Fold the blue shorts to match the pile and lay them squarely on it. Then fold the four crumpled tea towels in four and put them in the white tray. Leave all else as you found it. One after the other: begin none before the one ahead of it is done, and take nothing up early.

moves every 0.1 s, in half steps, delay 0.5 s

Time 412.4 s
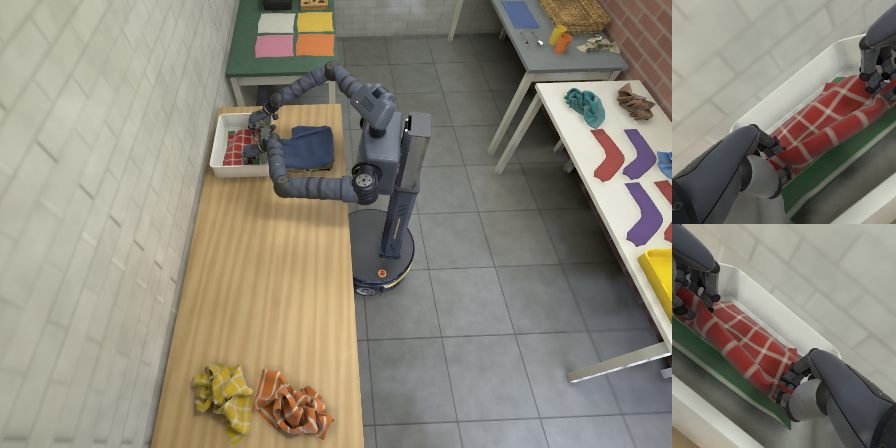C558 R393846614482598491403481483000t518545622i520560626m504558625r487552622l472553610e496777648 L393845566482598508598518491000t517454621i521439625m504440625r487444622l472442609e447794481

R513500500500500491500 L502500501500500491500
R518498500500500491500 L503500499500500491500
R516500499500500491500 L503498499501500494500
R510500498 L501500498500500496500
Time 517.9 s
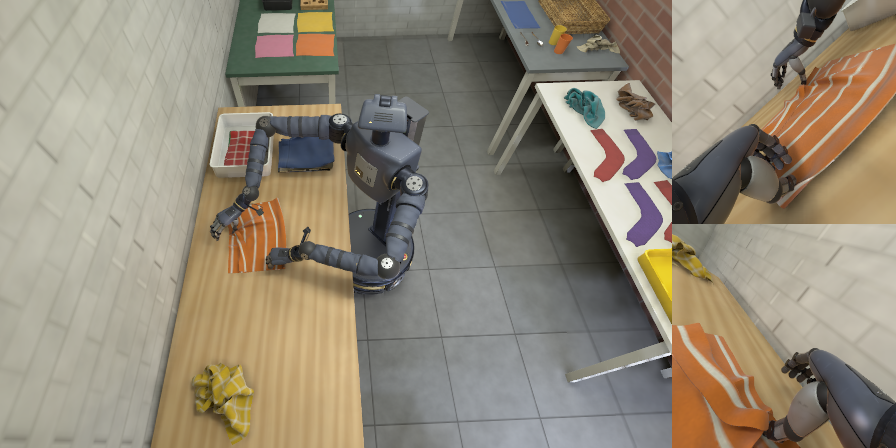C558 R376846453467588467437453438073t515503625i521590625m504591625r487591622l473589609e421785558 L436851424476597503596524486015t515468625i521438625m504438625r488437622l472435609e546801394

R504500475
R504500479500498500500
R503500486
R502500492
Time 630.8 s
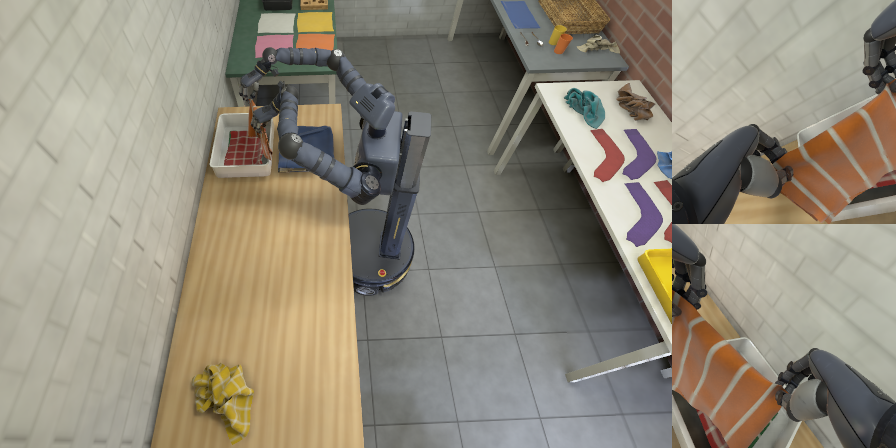C558 R394787610480597484414475456000t515544622i523558626m504557625r487552621l472554609e499763647 L411787562474597499594525522000t517456622i520441625m504443625r488447622l472445609e458742487

R472500511497510505500 L457498505499510506500
R473498509497510505500 L457500505499510506500
R470500505499510506500e486494488 L456500503499510506500
R471500504499510506500e488492487 L457500501499508506500
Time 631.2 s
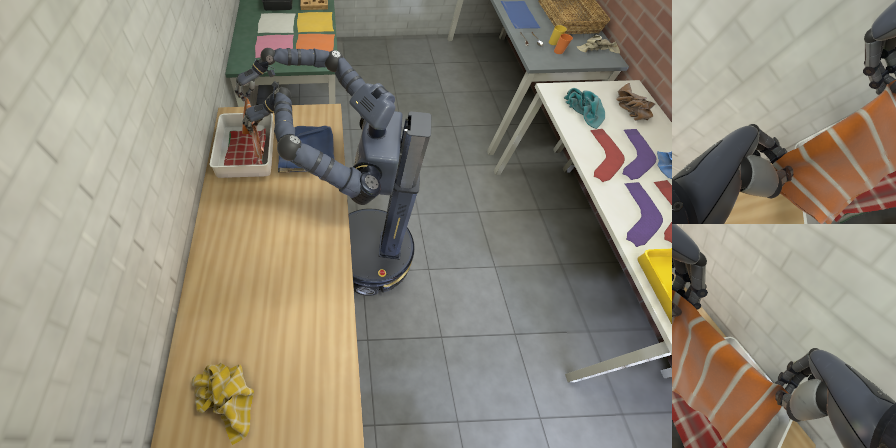C558 R389787613475596485412471462000t515544622i523558626m504557625r487552621l472554609e497763646 L403787564471596500594528517000t517456622i520441625m504443625r488447622l472445609e457745488

R472500502499510506500 L456502498499508506500
R473500500498510508500 L456502498498508508500
R470504501500508509500 L456502498500506509500
R471506499500508509500 L456506498500506509500e496510500
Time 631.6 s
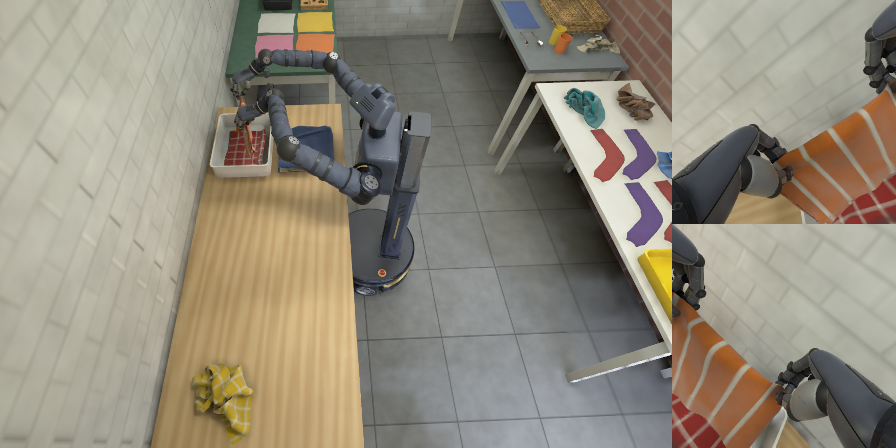C558 R381787615470594485411467469000t515544622i523558626m504557625r487552621l472554609e494763644 L392787565467594501594533509000t517456622i520441625m504443625r488447622l472445609e456747488

R472508497500508509500 L459508497500506509500
R471510499498508508500 L459508497500506509500
R471512499498506508500 L459512497500506509500
R471514499500506509500 L459516497500506509500
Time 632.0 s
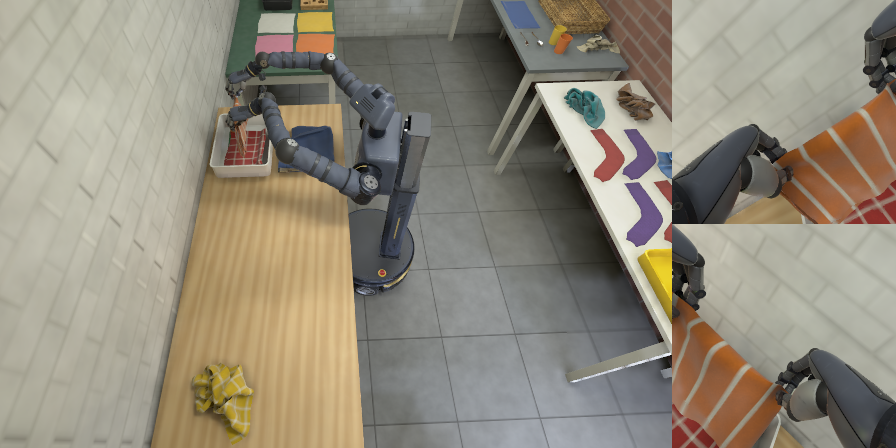C558 R375788615464592487411462476000t515545622i523558626m504557625r487552621l472554609e492763641 L382788565462592502592538504000t517456622i520441625m504443625r488447622l472445609e455751489

R471516499500508509500 L459516497500506509500
R472518497500508509500 L461518498500506509500
R472524497499508511500 L463522497499506511500
R473528500499508511500 L468528497499506511500e487536498
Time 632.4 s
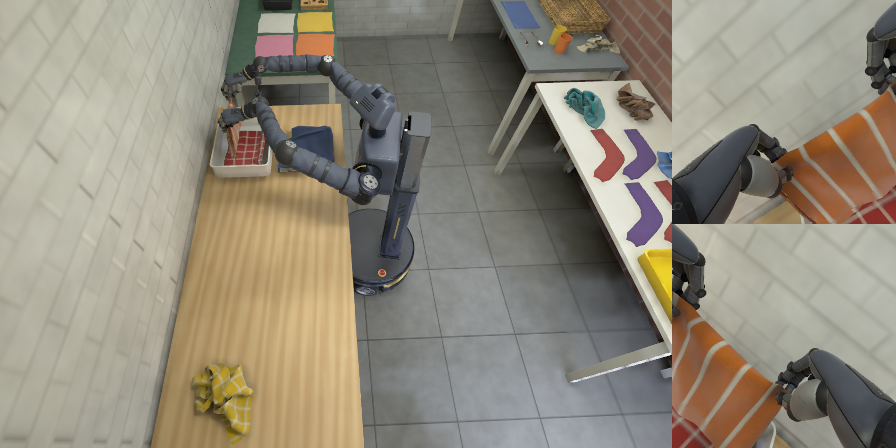C558 R369790615459590488412457480000t515545622i523558626m504557625r487552621l472554609e488765639 L374790564457590503590543500000t517456622i520441625m504443625r488447622l472445609e453754489

R476534499 L473534500
R480538499500502504500 L479538498500500504500e491538504
R485542499 L485540499500500504500e490544502
R487540500500500504500 L487540498500500504500e489548499
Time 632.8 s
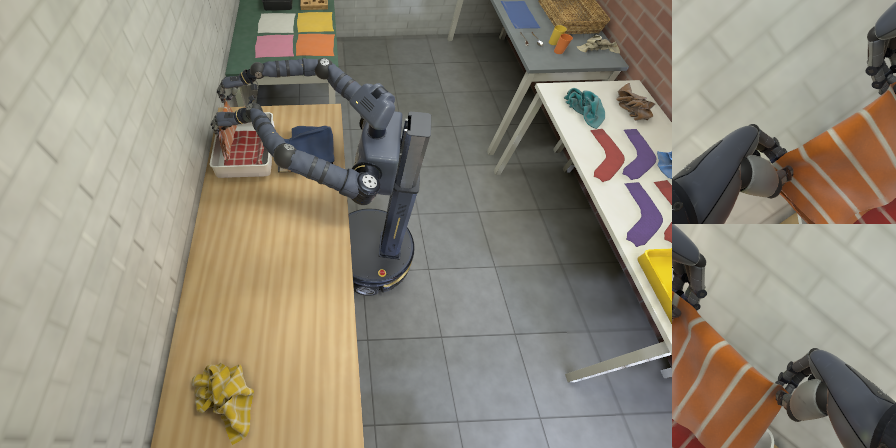C558 R363794614452587490414451485000t515545622i523558626m504557625r487552621l472554609e485767636 L365794564452587505587549495000t517456622i520441625m504443625r488447622l472445609e451759490

R491532500 L490534497e494536499
R493524501 L496526500501500503500e496526498
R498512499 L500512500
hold
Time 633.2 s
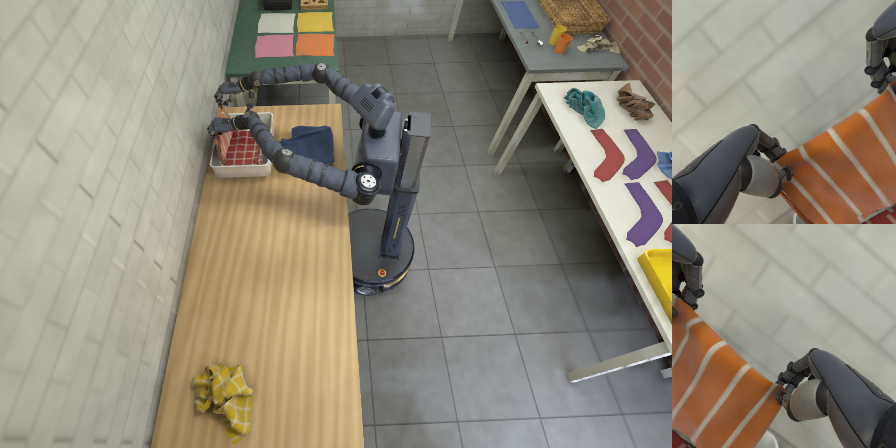C558 R358803614448585491416447487000t515545622i523558626m504557625r487552621l472554609e482772634 L360803563448585505585552494000t517456622i520441625m504443625r488447622l472445609e449768490

hold
hold
L500500500
hold
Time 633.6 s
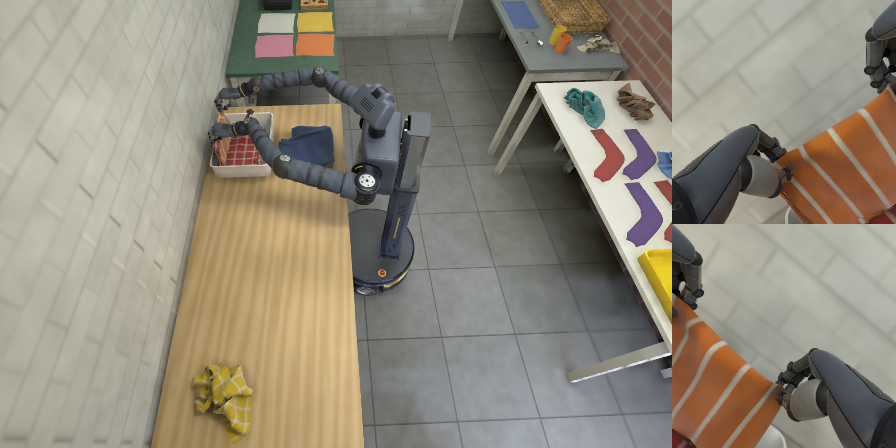C558 R356808614447585491416447487000t515545622i523558626m504557625r487552621l472554609e481775633 L359807563447584505584554494000t517456622i520441625m504443625r488447622l472445609e448774490

hold
hold
hold
hold
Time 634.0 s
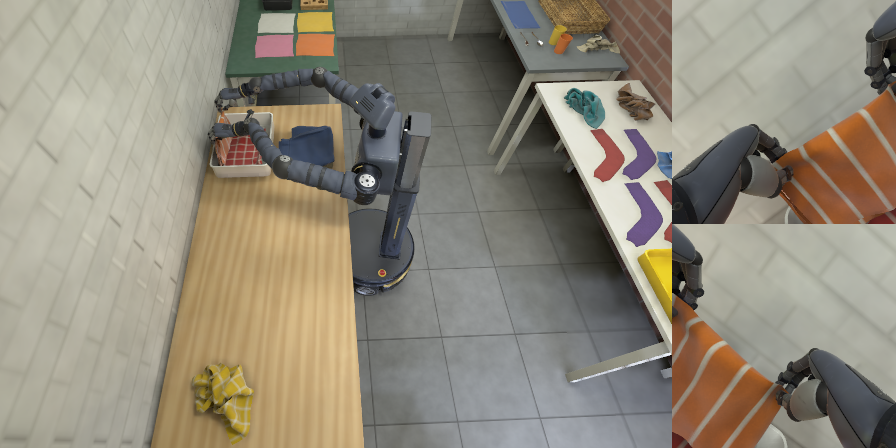C558 R357807614447584491417446487000t515545622i523558626m504557625r487552621l472554609e481775633 L359807563447584505584554494000t517456622i520441625m504443625r488447622l472445609e448774490

hold
hold
hold
hold
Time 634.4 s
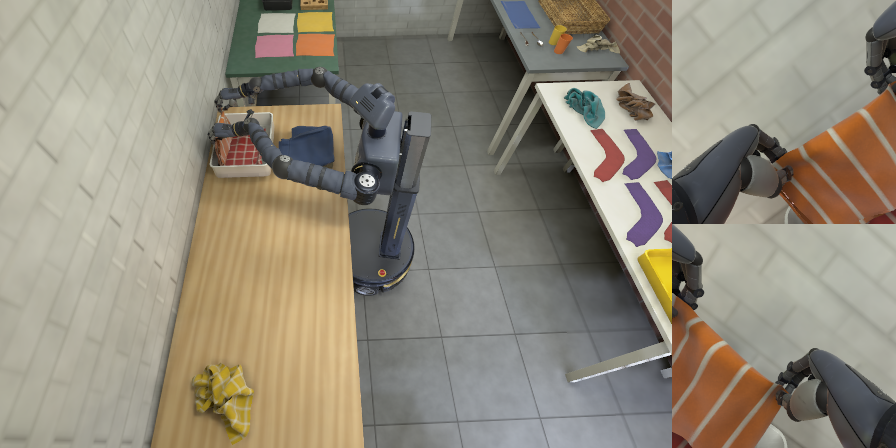C558 R357807614447584491417446487000t515545622i523558626m504558625r487552621l472554609e481775633 L359807563447584505584554494000t517456622i520441625m504443625r488447622l472445609e448774490

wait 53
R497506501499500497500 L502506501499500497500
R496514503500500496500 L506514501500500496500
R497522501501500494500 L511524501501500494500
R503528499501500494500 L513528500501500494500
R511526501498500495500 L518528500499500493500
R521526504498500495500 L522524500
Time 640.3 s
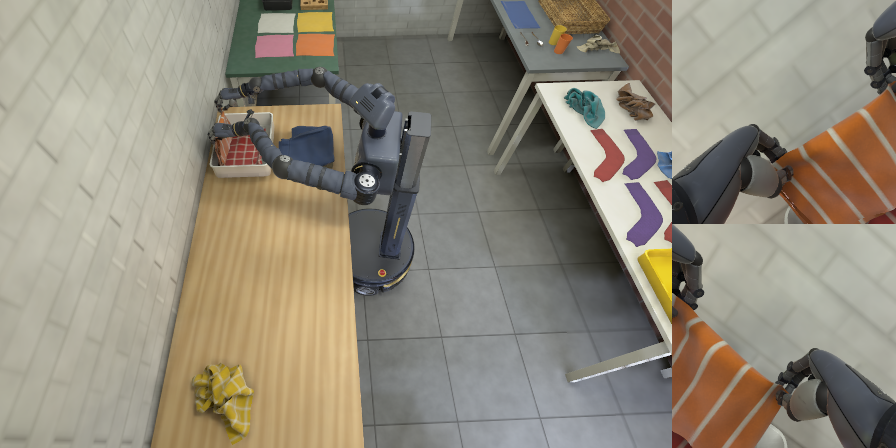C558 R356808614448585490416447487000t515545622i523558626m504558625r487552621l472554609e480776633 L359808563447585505585553494000t517456622i520441625m504443625r488447622l472445609e448774490

R526524502500500496500e518486518 L524522501500502496500
R527522500500500496500e514482516 L522522500501500494500
R527522500501500494500 L523524498501500494500
R527524500501498494500 L524526501500500496500
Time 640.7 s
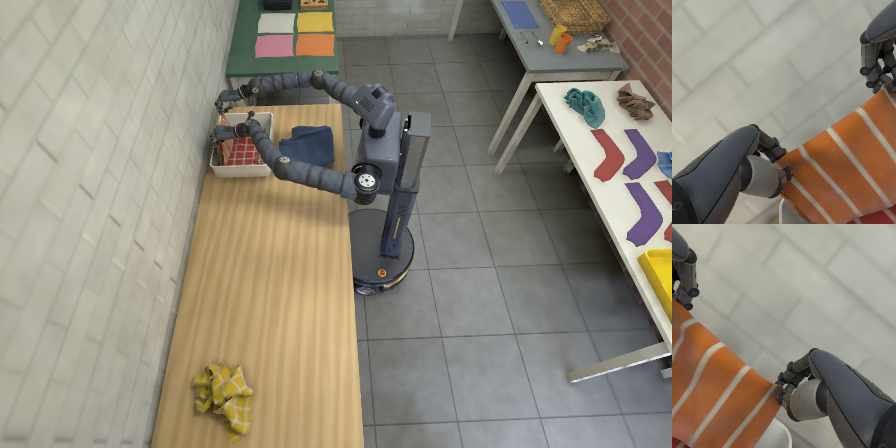C558 R357813614451587491414450487000t515545622i523558626m504558625r487552621l472554609e480778632 L361813564451587505587550494000t517456622i520441625m504443625r488447622l472445609e448776489

R526524502501498494500 L524524501500500496500
R526524502501500494500 L524522501499502493500
R525524499501500494500 L525522499499502493500e498498495
R525522499498500495500 L525524499501500494500
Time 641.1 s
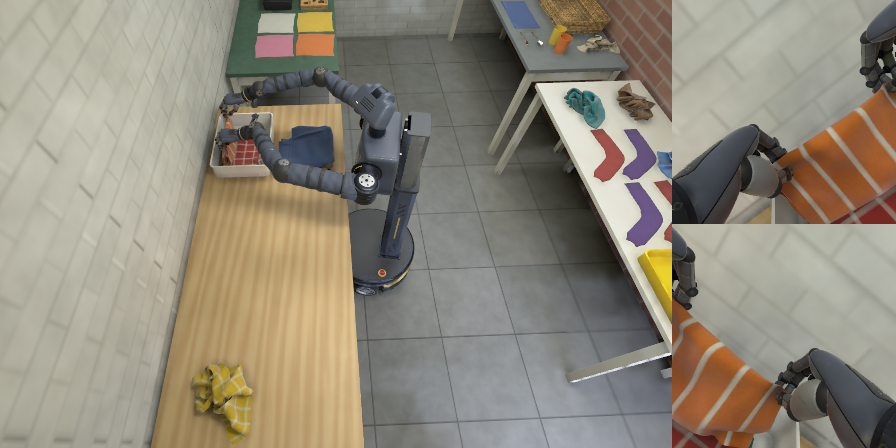C558 R362818615454588490412453487000t515545622i523558626m504558625r487552621l472554609e483775636 L366818564454589506588546494000t517456622i520441625m504443625r488447622l472445609e447778487

R527522500499500493500e513490511 L524522501501500494500
R526522502501500494500e509488509 L524522501501500494500
R527522500501498494500e513494511 L524522501499500493500
R527524500499498493500 L525526499499502493500
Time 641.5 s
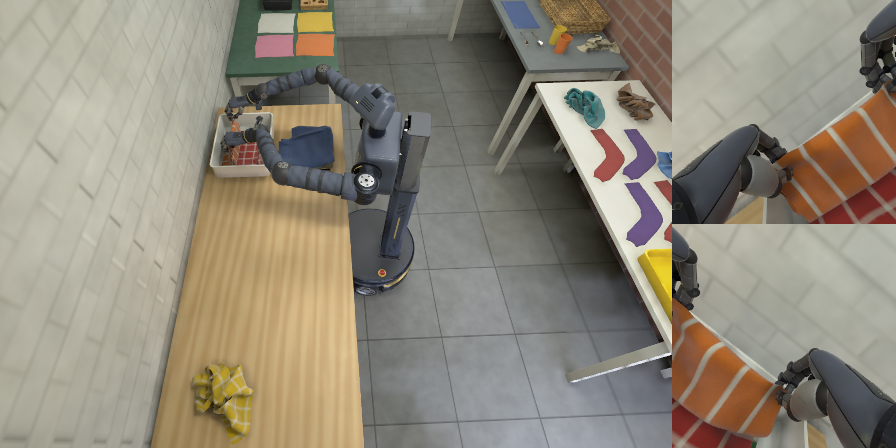C558 R368823615458590491411457486000t515545622i523558626m504557625r487552621l472554609e486774639 L371823564458590506590543493000t517456622i520441625m504443625r488447622l472445609e447779485

R526524502499500493500 L524524501502502492500
R526524502502500492500e513510513 L524524501502500492500
R526522497502498492500 L524522501499500493500
R527522500499500493500 L524522501499500493500
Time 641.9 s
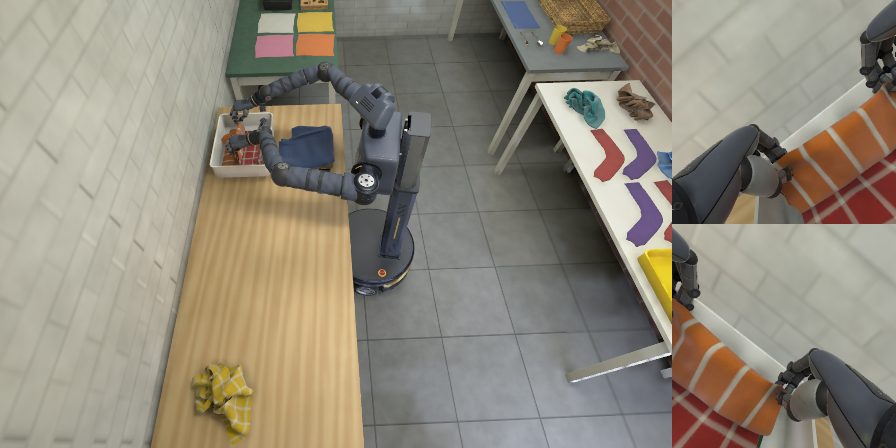C558 R373828615462592491409461486000t515545622i523558626m504557625r487552621l472554609e489773641 L377828564462592506592539494000t517456622i520441625m504443625r488447622l472445609e446780484

R529520501499500493500 L524520501500500491500
R529518501500498491500 L527520500500502491500
R529518501501498489500 L527518500500502491500
R530518499501498489500 L527518500501500489500
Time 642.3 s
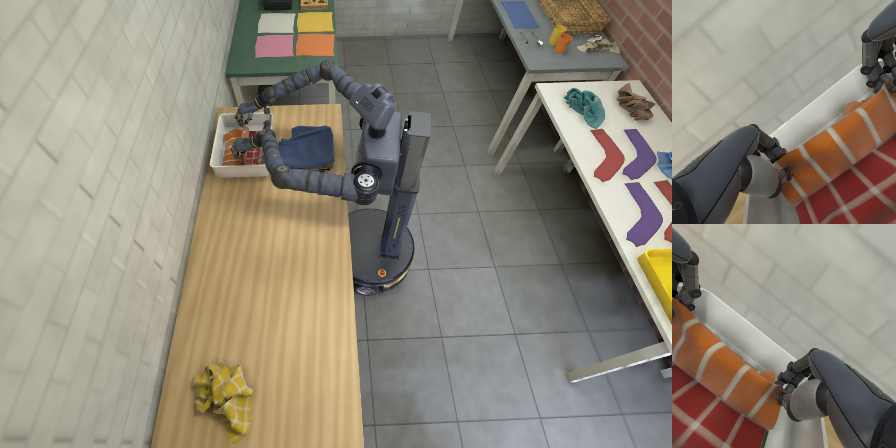C558 R379833615467594491407466485000t515545622i523558626m504557625r487552621l472554609e491774644 L382834564467594507594533493000t517456622i520441625m504443624r488447622l472445609e446782483

R529516501501500489500 L527516500501500489500
R530516502499500488500 L527514500501502489500
R525512499500500491500 L522512500500502491500
R519508498501498494500 L516508499499500493500
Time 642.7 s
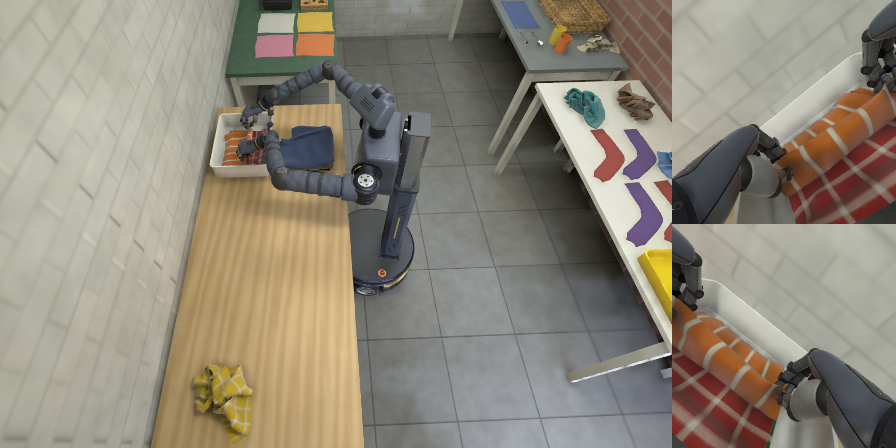C558 R386838616474596490405473485000t515545622i523558626m504557625r487552621l472554609e494774646 L389839565474596507596527492000t517456622i520441625m504443624r488447622l472445609e446784482

R509504500 L509504500
R504502502499500497500
hold
hold
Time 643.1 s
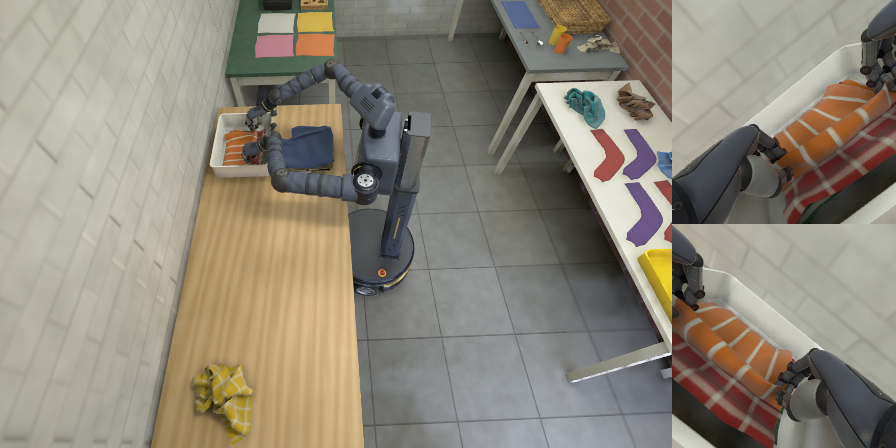C558 R392842616481598491403480484000t515545622i523558626m504557625r487552621l472554609e497774648 L394842565481598508598520492000t517456622i520441625m504443624r488447622l472445609e446785481

hold
hold
hold
hold
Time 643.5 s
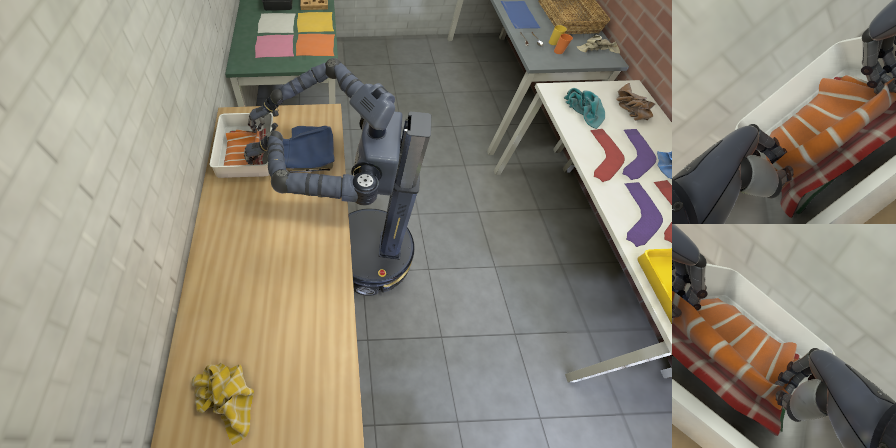C558 R393842616483598490403482484000t515545622i523558626m504557625r487552621l472554609e497774648 L395842565482598507598518492000t517456622i520441625m504443624r488447622l472445609e446785481

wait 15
R507500499 L504502500
R512502499 L509502500e499494497
R514502498 L513502500e499494497
R514500498e509490504 L511500501502500501500i500516494m500506497e500496496
Rt502511495i497491496m501498499r500505501l499505500 L507500499t500489495i501509497m500501499r499495500l500496501
R504498500t501492500i498504499m500507500r500512501l500509500 L504498500501500498500t499508500i501497499m500492500r499489500l499490501
R504498500t500479502i498512499m500513500r500515500l499517500 Lt498520502i500489500m500486501r500485500l500486500
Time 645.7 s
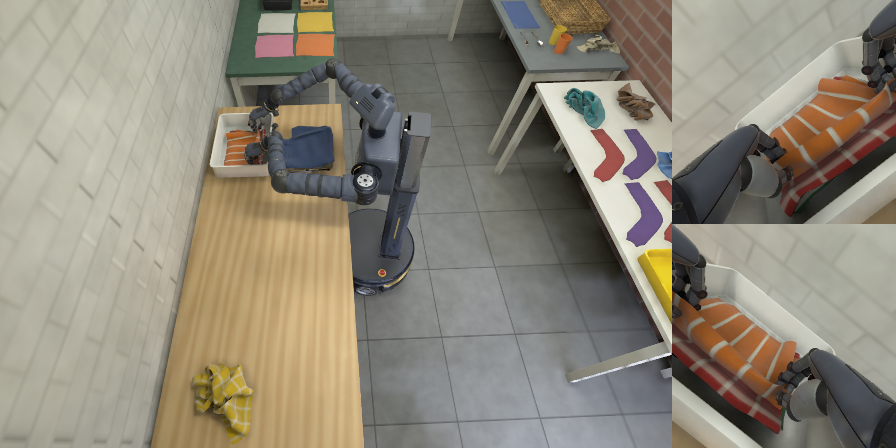C558 R395843616483598491403482484000t515545622i523558626m504557625r487552621l472554609e498774649 L396843565482598507598518492000t517456622i520441625m504443624r488447622l472445609e446785481

R504496500501500498500t501477503i500514500m500514501l500514500 L502496501t498523503i500487500m500486501r501490500l500490500
Rt500482502m500509501r500509499l500511500 L504496500501502498500m500492501r500490500l501492499
R503496499t500493500i500504500r500506500l501505500 L503496499t500507501i500496500l501494500
Rt500499500 L503496499499500497500
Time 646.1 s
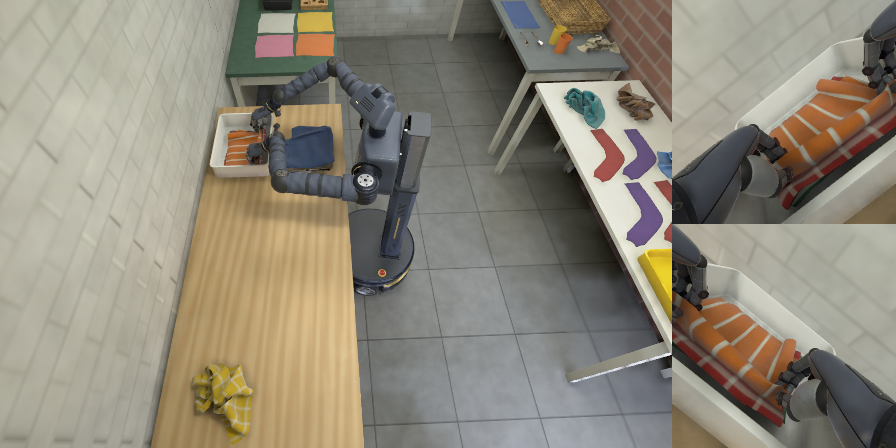C558 R397843616483598491403482484003t515542622i521559625m504561624r487560622l472560610e499773650 L398843565483598508598518492003t517458622i521441625m504439624r487440622l472438610e446784480

R503496499499500497500
L502496501
R502496501 L503496499501500498500
R503496499501500498500
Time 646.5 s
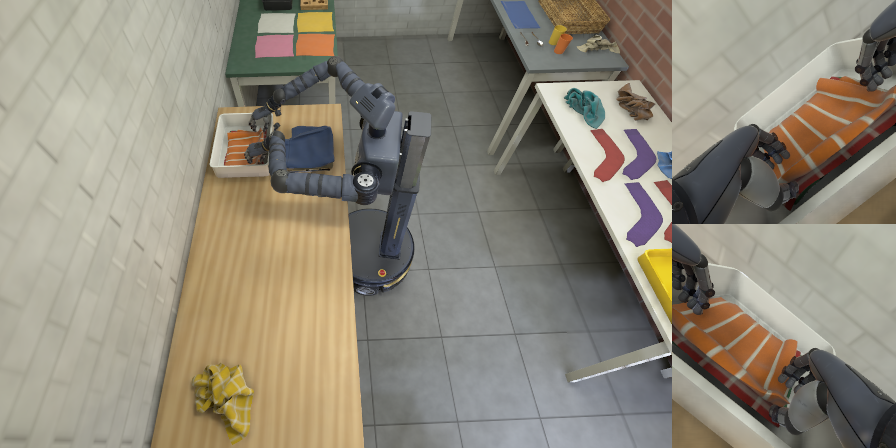C558 R397842616484598491403483484036t515522624i521572625m504572625r487571621l472573610e499772650 L399842565484598509598517491035t515478625i521428625m504428626r487428622l473427609e446784480

R503496499 L503498499
hold
hold
hold
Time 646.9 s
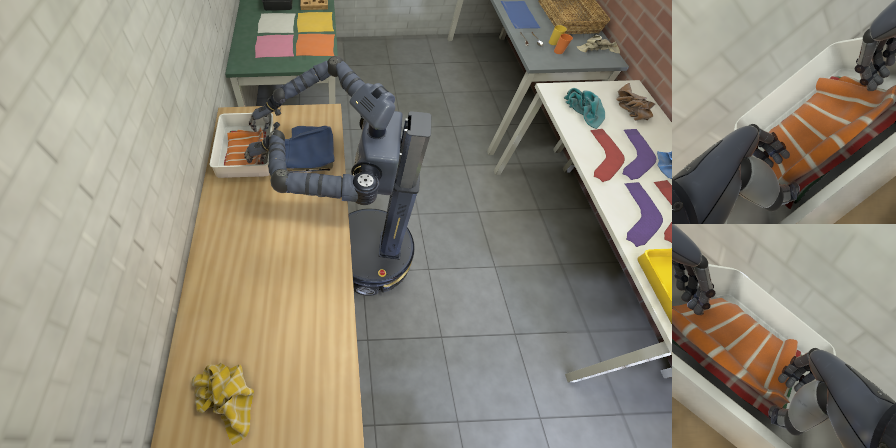C558 R398842616485598491403484484035t515522625i521571625m504572625r487572622l472574610e500772650 L399842565485599508598516491035t515478625i521428625m504428626r487428622l473426610e446784480

R502492501501498498500 L500490500499500497500
R502482501 L503480499
R502470501500500496500 L503470499500500496500
R503464499500500496500 L503464499499500493500
R500458500500498496500m500499500 L498458499
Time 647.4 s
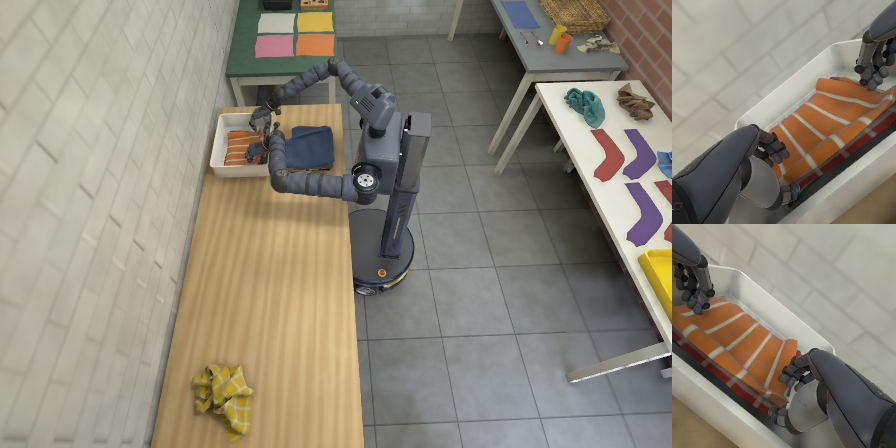C558 R398841616486599491403485484035t515522625i521571625m504572625r487572622l472574610e500772650 L399841565485599509598515491035t515478625i521428625m504428626r487428622l473426610e446784480

R499460502 L498458499
R496458503 L498458499
R496460500e500480496 L496460498e503474499
R494460499 L495458497e503472499
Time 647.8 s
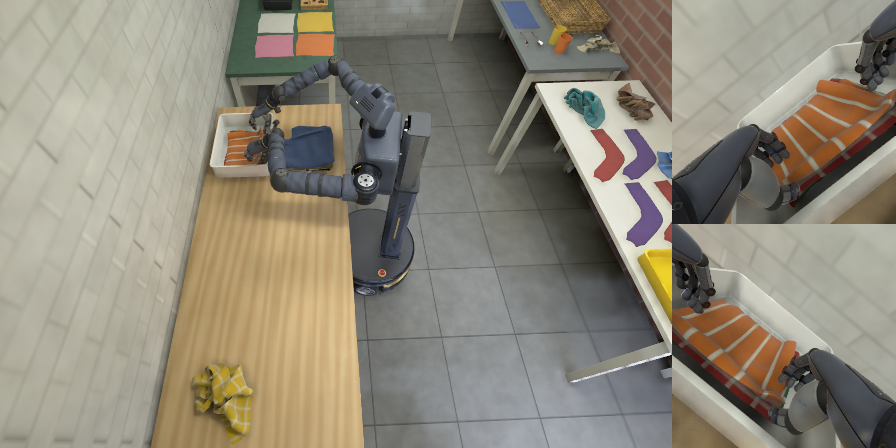C558 R398837616488599491402487483035t515522625i521571625m504572625r487572622l472574610e501770650 L400837565488599508599513491035t515478625i521428625m504428626r487428622l473426610e446781479

R491458500 L493460496
R490460502 L492460498
R489462504 L490462497
R488462501 L488462496
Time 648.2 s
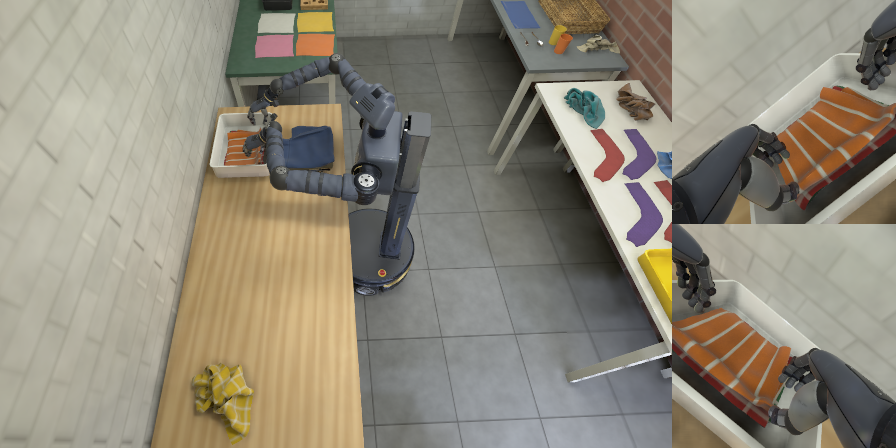C558 R398828617490599491402489482035t515522625i521571625m504571625r487572622l472574610e501767650 L400828565490599508599511491035t515478625i521428625m504428626r487428622l473426610e446776479

R488462501 L488462496
R488468501 L490470497
R492478503 L492478498
R496488500
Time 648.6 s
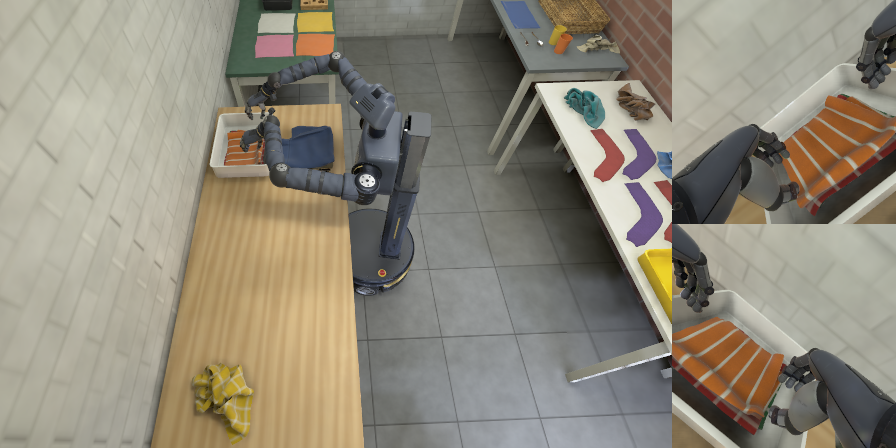C558 R396819617490599491402489482034t515522625i521571625m504571625r487572622l472574610e500765649 L398818564490599508599511491035t515478625i521428625m504428626r487428622l473426610e446772479

L500496500
hold
R500500500
hold
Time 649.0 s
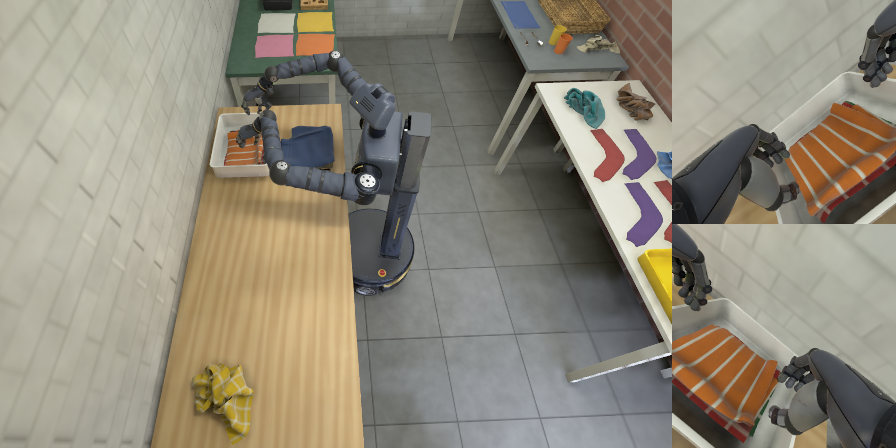C558 R394812617490599491402489482034t515522625i521571625m504571625r487572622l472574610e499763647 L395812564490599508599511491035t515478625i521428625m504428626r487428622l473426610e447770479

B500500503
B500500508
B500500515
B500500521
R499500497 L499500497 B500500527
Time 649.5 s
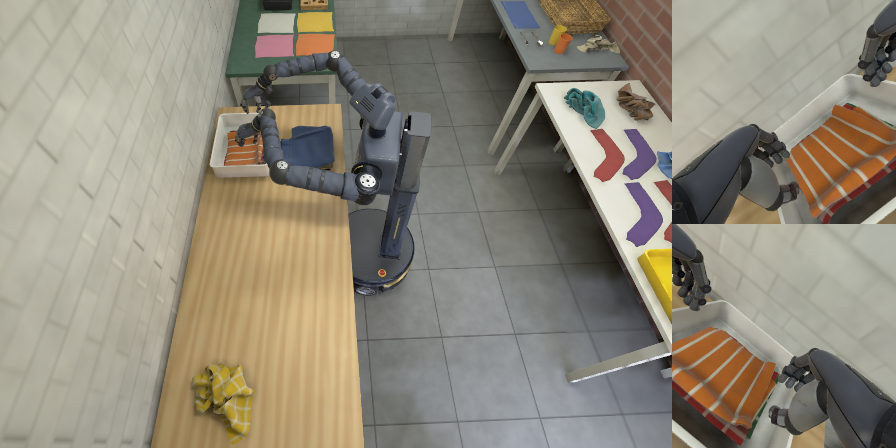C558 R393811617490599491402489482034t515522625i521571625m504571625r487572622l472574610e499763647 L395811564490599508599511491035t515478625i521428625m504428626r487428622l473426610e447769479

R499500497 L499500497 B500500532
B500500538
B500500543
B500500548
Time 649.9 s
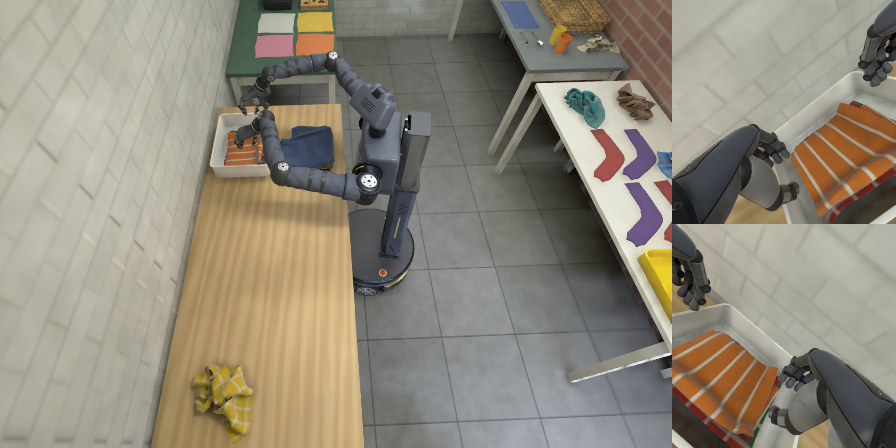C558 R390811611490599490403489479034t515522625i521571625m504571625r487572622l472574610e494763645 L394811558489599507599511495035t515478625i521428625m504428626r487428622l473426610e449769475

R500500496 L500500496 B500500553
B500500558
B500500562
R501498498 B500500566
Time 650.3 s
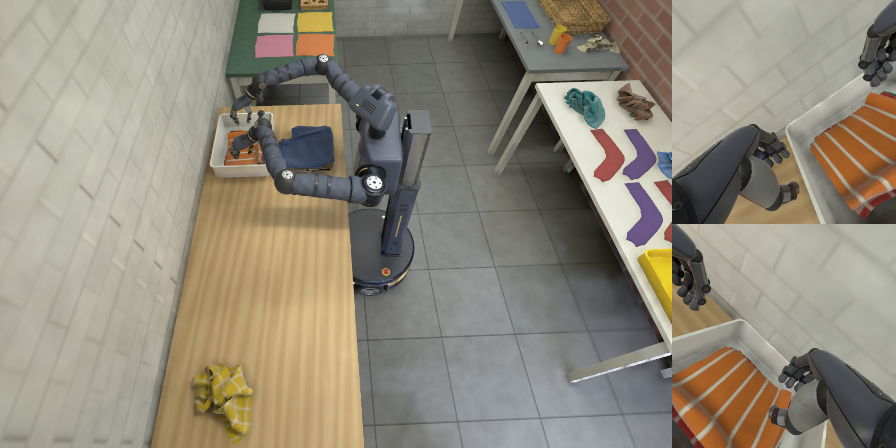C558 R381812592492599489406489468034t515522625i521571625m504571625r487572622l472574610e481763637 L391811540489599506599511506035t515478625i521428625m504428626r487428622l473426610e455769464

B500500570
B500500574
B500500577
B500500579
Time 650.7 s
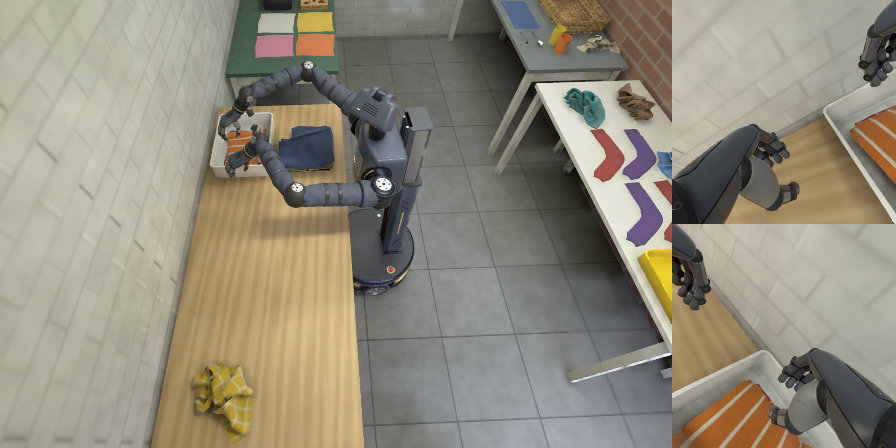C558 R372812562493599488413489453034t515522625i521571625m504571625r487572622l472574610e463763623 L391812512488599504597511523035t515478625i521428625m504428626r487428622l473426610e466769448

B500500581
B500500584
L503498499 B500500586
B500500586
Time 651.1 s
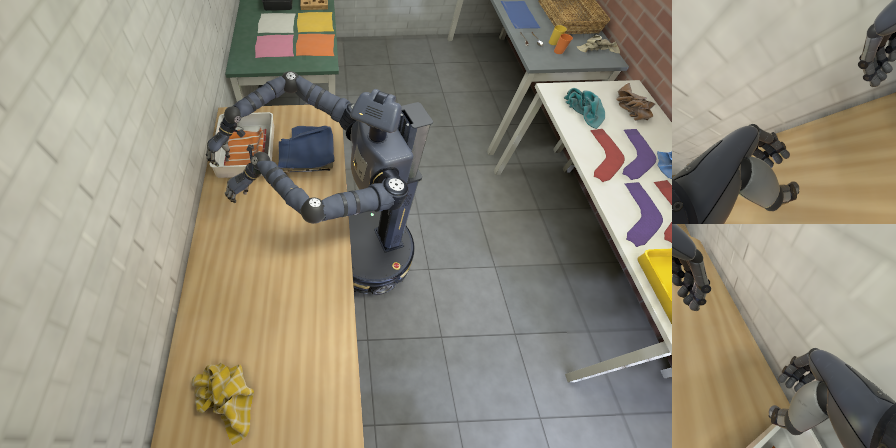C558 R368812516497599487427489433034t515522625i521571625m504571625r487572622l472574610e443763601 L399812472487599501588511546035t515478625i521428625m504428626r487428622l473426610e485769430

B500500587
B500500587
B500500587
B500500586
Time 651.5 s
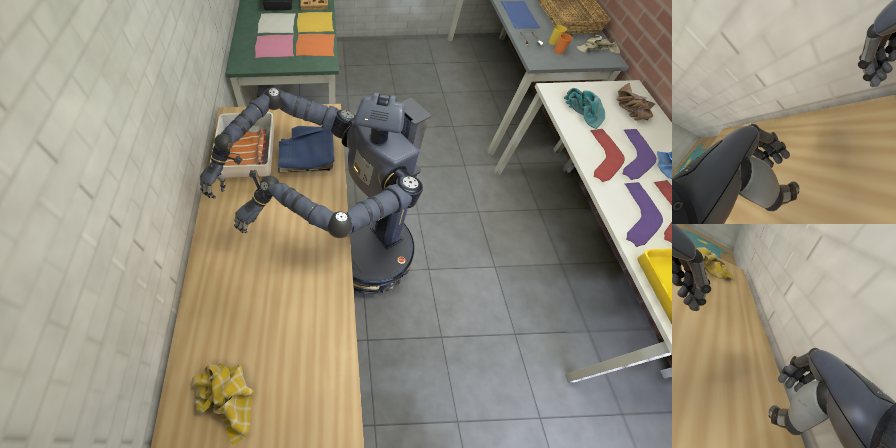C558 R374812476500599487443489418034t515522625i521571625m504571625r487572622l472574610e427763572 L414812439487599498576511564035t515478625i521428625m504428626r487428622l473426610e510769416

B500500586
B500500584
B500500582
B500500580
